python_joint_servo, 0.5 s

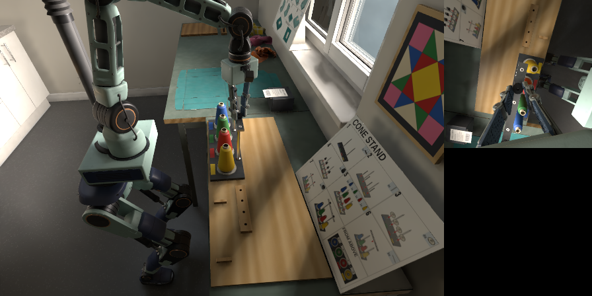R joints -49 8 -53 106 7 68 -124, 436 2 250, 0 -1 -100, -89 -46 0, 26. Torso joints 278. Base. Camera 352 -696 727, 2 74 -67, 100 -6 -3
arm.servo_j([-0.852, 0.148, -0.923, 1.858, 0.120, 1.196, -2.162])
arm.gripper.move(0.026)
torso.move(0.278)
base.move(0.000, 0.000, 0.000)

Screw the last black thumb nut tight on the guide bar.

arm.servo_j([-1.015, 0.186, -1.123, 1.863, 0.176, 1.200, -1.115])
arm.gripper.move(0.021)
